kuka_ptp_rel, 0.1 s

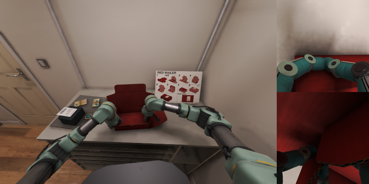R joints 64 28 -79 95 76 -94 -2, 578 -110 32, 37 5 -93, -13 99 0, 19, tips 0 -18 147, 15 9 146, -15 8 146. L joints 42 23 -49 108 83 -132 -39, 514 129 37, 30 0 -95, 74 63 23, 3, tips 0 7 144, 5 0 142, -13 -11 143. Torso joints 435. Base. Camera 112 -8 633, 79 -7 -61, -9 -100 0

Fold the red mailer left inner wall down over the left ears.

R: PTP_REL {A1 1.79, A2 0.14, A3 0.42, A4 1.01, A5 2.58, A6 -1.13, A7 -0.05}
R: GRIP(18.8)
L: GRIP(31.1)
